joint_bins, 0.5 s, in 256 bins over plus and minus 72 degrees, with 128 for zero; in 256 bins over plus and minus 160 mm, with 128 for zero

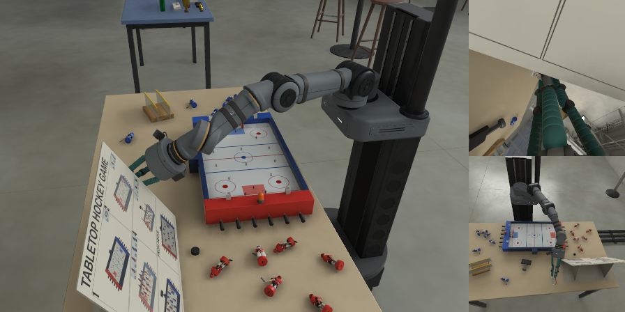R joints -54 33 78 39 122 -35 113, 868 253 69, 80 -19 -57, 40 87 28, 22. Torso joints 705. Base. Camera 723 1150 739, -16 -82 -55, -98 19 1

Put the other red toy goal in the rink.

108 149 121 137 128 114 145 32 128 128 128 128
